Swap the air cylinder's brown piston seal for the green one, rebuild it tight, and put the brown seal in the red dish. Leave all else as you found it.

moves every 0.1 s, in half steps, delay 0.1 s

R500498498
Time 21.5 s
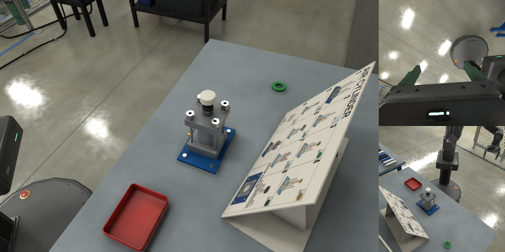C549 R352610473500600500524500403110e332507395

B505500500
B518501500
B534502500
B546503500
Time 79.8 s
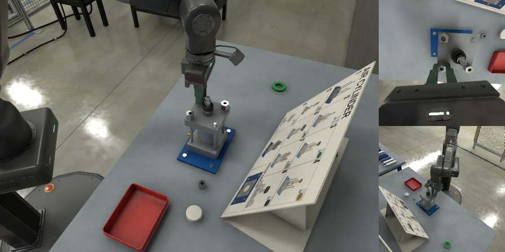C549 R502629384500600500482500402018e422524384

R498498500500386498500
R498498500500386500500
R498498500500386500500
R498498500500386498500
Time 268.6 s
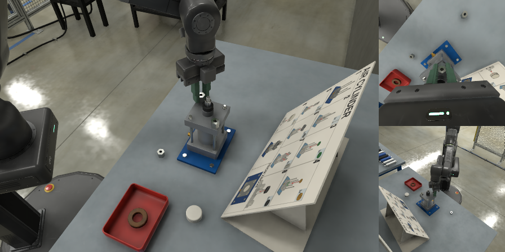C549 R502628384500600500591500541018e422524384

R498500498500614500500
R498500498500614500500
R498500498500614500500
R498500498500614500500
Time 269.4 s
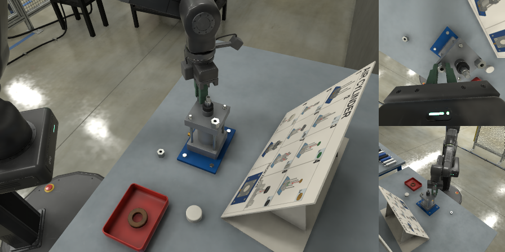C549 R502628384500600500524500403018e422524384

R498500498500614500500
R498500498500614500500
R498500498500614500500
R498500498500614500500
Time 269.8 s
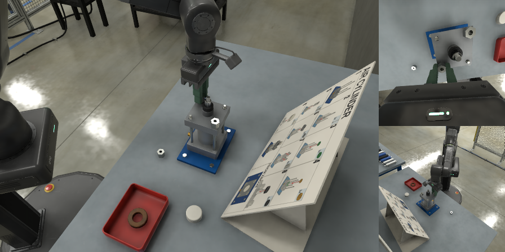C549 R502628384500600500441500419018e422524384

R498500498500614500500
R498500498500614500500
R498500498500614500500
R498500498500612500500
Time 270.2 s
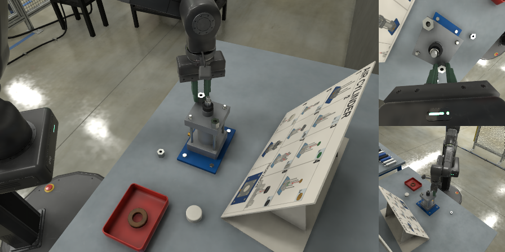C549 R502628384500600500400500493018e422524384

R498500498500612500500
R498498498500614500500
R498498498500606500514
R498498498500566500508
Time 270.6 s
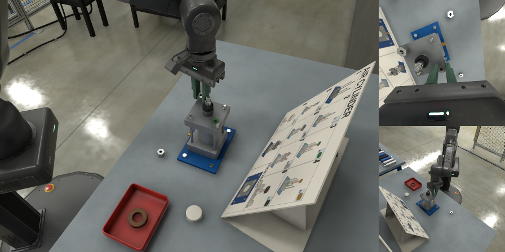C549 R502628384500600500429500571018e422524384

hold
hold
R498498498500500500500
hold
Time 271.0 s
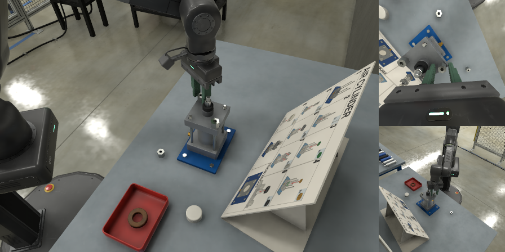C549 R502628384500600500444500583026e422524384

R498500500500492500500
R498500500500450500500
R498498500500408500500
R498498500500390500500
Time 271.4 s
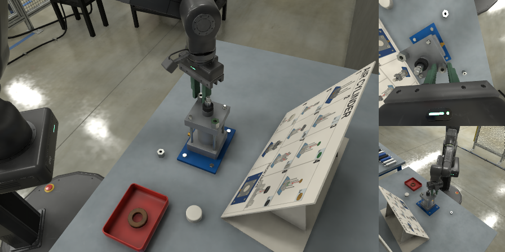C549 R502629383500600500425500566026e422524384

R498498500500386500500
R498498500500386500500
R498498500500386500500
R498498500500386500500
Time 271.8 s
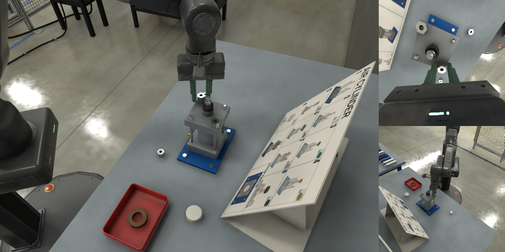C549 R502628384500600500401500485026e422524384

R498500500500386500500
R498500500502386500500
R498498500502386500500
R498498500500386500500
